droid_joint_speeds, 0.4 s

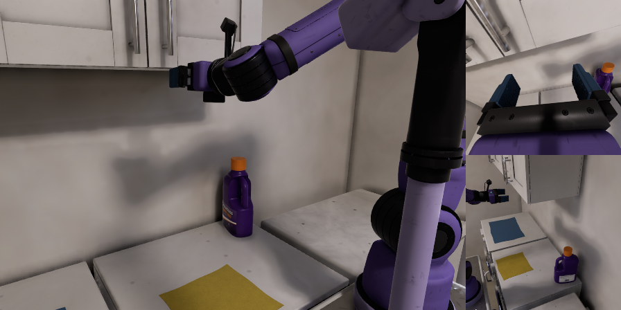R joints -59 -10 0 131 -103 62 -52, 593 217 575, 100 0 -7, -1 -100 -7, 94. Camera -30 569 584, 79 -57 -24, -59 -81 1

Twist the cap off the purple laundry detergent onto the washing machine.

[0.02, -0.11, -0.05, 0.09, 0.01, -0.12, 0.36, 0.00]
